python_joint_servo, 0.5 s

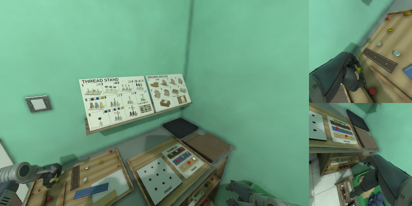R joints 93 15 -55 135 22 -102 -4, 345 -363 107, 5 -4 -100, 95 -31 6, 96, tips 15 -12 123, 21 106 124, 4 106 125, -13 107 122, -28 104 102. L joints 64 53 -50 71 45 -71 -9, 561 478 54, 0 0 -100, -99 -10 0, 8, tips 18 -30 107, 18 -64 108, 7 -44 74, -10 -40 66, -21 -39 59. Torso joints 532. Base. Camera 125 -9 636, 94 -10 -33, -10 -99 0
right.servo_j([1.618, 0.266, -0.964, 2.355, 0.386, -1.773, -0.063])
right.gripper.move(0.096)
right.move_thumb(0.015, -0.012, 0.123)
right.move_index(0.021, 0.106, 0.124)
right.move_middle(0.004, 0.106, 0.125)
right.move_ring(-0.013, 0.107, 0.122)
right.move_little(-0.028, 0.104, 0.102)
left.servo_j([1.109, 0.920, -0.868, 1.243, 0.784, -1.231, -0.149])
left.gripper.move(0.008)
left.move_thumb(0.018, -0.030, 0.107)
left.move_index(0.018, -0.064, 0.108)
left.move_middle(0.007, -0.044, 0.074)
left.move_ring(-0.010, -0.040, 0.066)
left.move_little(-0.021, -0.039, 0.059)
torso.move(0.532)
base.move(0.000, 0.000, 0.000)

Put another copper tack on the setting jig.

right.servo_j([1.615, 0.272, -0.962, 2.355, 0.389, -1.776, -0.058])
left.servo_j([1.137, 0.995, -0.825, 0.963, 0.870, -1.113, -0.322])
left.move_thumb(0.018, -0.031, 0.107)
left.move_index(0.018, -0.063, 0.108)
left.move_middle(0.007, -0.044, 0.073)
left.move_ring(-0.010, -0.041, 0.066)
torso.move(0.531)
